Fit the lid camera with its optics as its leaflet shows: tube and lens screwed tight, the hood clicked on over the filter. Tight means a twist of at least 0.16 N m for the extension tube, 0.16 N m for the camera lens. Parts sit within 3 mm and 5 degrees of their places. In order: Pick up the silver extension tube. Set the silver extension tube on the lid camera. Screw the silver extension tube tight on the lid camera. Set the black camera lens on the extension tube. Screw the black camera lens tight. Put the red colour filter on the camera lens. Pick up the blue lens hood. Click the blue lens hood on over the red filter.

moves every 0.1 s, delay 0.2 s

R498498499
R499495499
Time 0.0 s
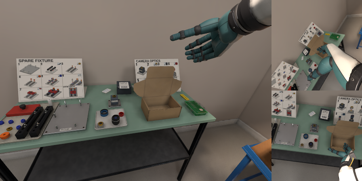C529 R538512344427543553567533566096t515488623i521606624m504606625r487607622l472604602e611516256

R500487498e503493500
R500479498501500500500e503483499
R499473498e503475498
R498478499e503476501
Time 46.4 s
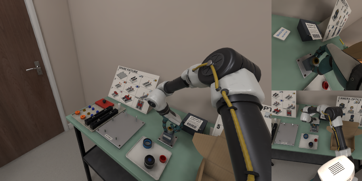C527 R555621373500600499599500514040t515519625i523574626m506574625r490540566l479539560e563520317

R500498499500446500500t500506500i500494500m500496501
R500498499501455499500
R500498499501466499500t500506500i500494500m500495500
R499498499501482500500t500500499i500499500m500494500
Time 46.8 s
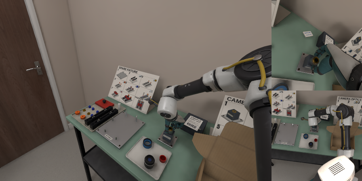C527 R555621373499600499562501578034t515522625i523571626m506572626r490540566l479539560e585524308

R499498499500496500500t500507499i500496499m500496499
R499498499500511500500t501519495i499490497m500493497r500500497l500501498
R499498499500524499500t503527491i498485496m499489495l501500497
R499498499500538499500t503520494i498489497m499492497r500500497l501501497
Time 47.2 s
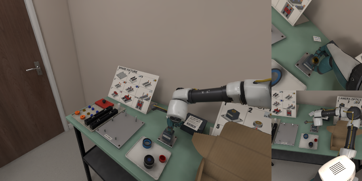C527 R554621373500600500545500589028t515525624i524569626m506567626r490540566l479539559e590527305

R499498499500548500500t503520494i498488497m500492497r500500497l501501497
R500498500500554500500t503522493i499486496m500491496
R501498500500555500500t504524492m500490496r500500497l500500498
R501498500500556500500t505526492i498485496m500489496r500500497l500500498
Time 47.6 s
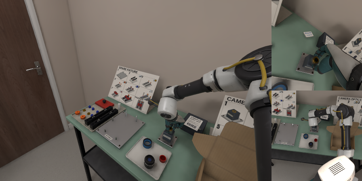C527 R555621373500600500584500554026t514527624i524569625m506567625r491540562l479540555e568519315

R501498499500556500500t506526492i497487497m500490497l500500498
R501498499500556500500t506525492m499491497r499501498l500501498
R501498499500554500500t506523493i498489497m499492497r499501498
R501498499500545500500t508521494i499490497m499493497l500501499
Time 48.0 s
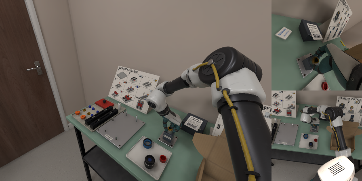C527 R555621373500600500598500481026t512526624i524567626m507566625r491540558l479540553e556525322

R501498498500534501500t511518495i499491497m500493497r500501499l500501499
R501498498500519501500t513517496i498493498m500493497
R501497498500508500500t514516496r500502499
Rt515516496
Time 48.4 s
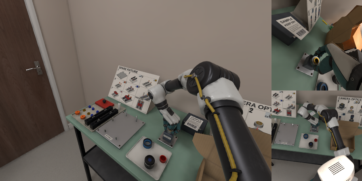C527 R555621373500600500573500432026t508526624i525566625m506567625r490541557l478542551e555533325

R501498498t515517496
Rt515518496i497492498
Rt508509499i499496499m500496499
R501497498t499500500i501500500m500500501
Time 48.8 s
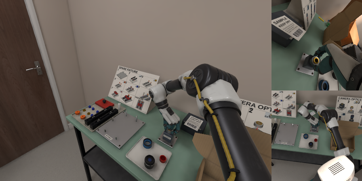C527 R555621373501600500571499430026t508526624i524567625m506567625r490543556l478542551e555533325

R501496498t500498500i500502500m500502500
R501496499t501496500i500504500m500505500
R500491499t502500500i500501500m500502500
R500483499t501499500i500502500m500502500
R496473495503502501500t504489500i500512500m500510500r500500503l500500502
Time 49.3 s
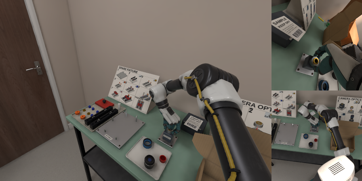C527 R555620373501600500571499429034t507521624i525570625m507570625r490543556l478542551e555533325

R489464490506505501500t505489500i499512500r500499504l500499503
R482464483510508501500t505493500m500508500r500496505l501498506
R477472479513511501500r500498505l500499503
R475484475514512502500t502500500r500500504l501498503
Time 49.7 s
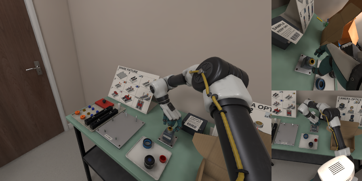C527 R552610371500600505568504426053t512512624i524580625m507580625r490542559l478541554e558523320

R475492474513513503500r500501503l500499503
R475499471510514504500r500500502
R474505468507516505500r500500502
R473510466503517505500
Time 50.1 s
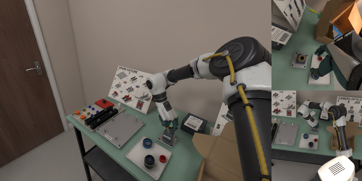C527 R543604363500597524554520418055t514512624i524581625m507581625r490541565l479539558e563514313

R475512466498517505500r500500501
R477513467492516504500
R480513469488515504500
R482513472487513503500
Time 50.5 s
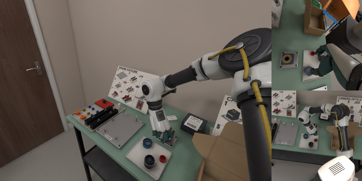C527 R533609350500596526533525409055t514512624i524581625m507581625r490540566l478539559e563513312

R484513473486513502500
R486512476487511501500
R489509481489508501500
R493505488493505501500
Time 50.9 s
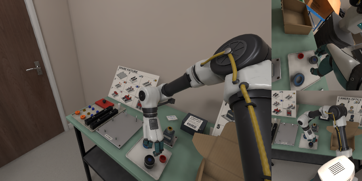C527 R526615338500600508514508401055t514512624i524581625m507581625r490540566l478539559e560517316

R497502494
R499500498499501500500
hold
hold
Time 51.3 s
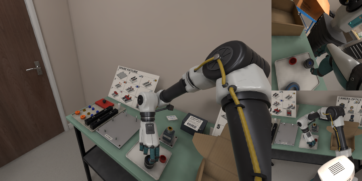C527 R523617334500600500508500400055t514512624i524581625m507581625r490540566l478539559e559519317

hold
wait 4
R499508499
R498518499
R499527499
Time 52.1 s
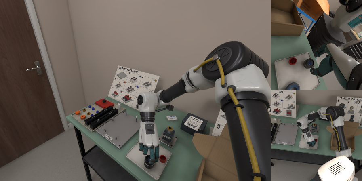C527 R523617335500600500508500400055t514512624i524581625m507581625r490540566l478539559e559519318

R499528499
R500524498
R500517498
R500507498
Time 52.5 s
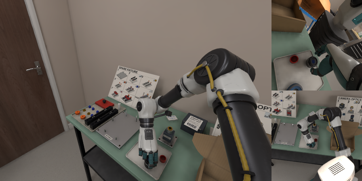C527 R523628335500600499508499400055t514512624i524581625m507581625r490540566l478539559e555525322

hold
hold
R499499499
hold
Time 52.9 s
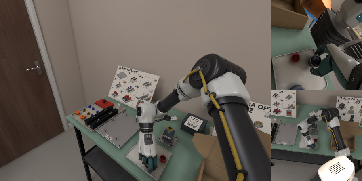C527 R523631334500600500508500400055t514512624i524581625m507581625r490540566l478539559e555526323

Rt501512500i500488500m500488500
R500498499
Rt500503500i500499500m500499500
Rt501510498i499498499m500498498r500500498l501500499
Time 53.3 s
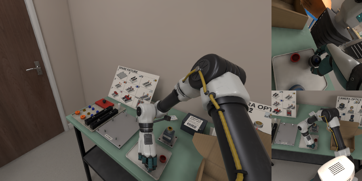C527 R523632334500600500508500400041t515518624i524574626m507574626r490540566l478539559e554526323

Rt502520496i499492498m499493497r500500497l501500497
Rt502525494i498487497m499488496r500500497
R500495498r500500497l501500497
R500489498t501524494i499485497m500487497r500500497
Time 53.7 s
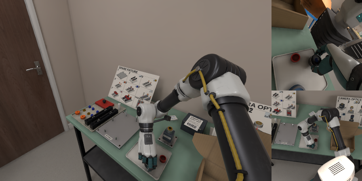C527 R523632335500600500508500400039t516521624i524575625m506574625r490540563l479539557e554526323

R499482499r500500497l500501498
R499476499r500500497l500500498
R499477498t502525493i498487497l500500498
R500486498r500501497l500501498
